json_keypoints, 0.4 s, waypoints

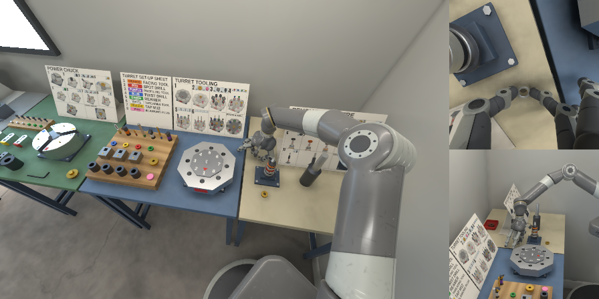R 506 479 875, -1 4 -100, -19 98 4, 21, tips 0 -24 175, 30 109 169, 0 20 178, -30 109 169. Base. Head 46 52. Camera -8 211 1636, 43 44 -79, 72 -70 0
{"arm": {"points": [507.3, 474.3, 995.3, 510.0, 458.6, 874.6, 502.4, 498.9, 876.2], "thumb": [0.0, -24.3, 175.4], "index": [30.3, 108.6, 169.2], "middle": [0.0, 19.9, 178.0], "ring": [-30.3, 109.0, 168.6]}, "base": [0.0, 0.0, 0.000], "head": [0.801, 0.908]}

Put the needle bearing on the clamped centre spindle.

{"arm": {"points": [503.3, 468.5, 1046.5, 504.6, 459.9, 926.1, 499.6, 486.0, 927.1], "thumb": [0.0, -15.7, 172.6], "index": [30.3, 98.9, 175.0], "middle": [0.0, 6.9, 173.3], "ring": [-30.3, 97.0, 174.9]}}
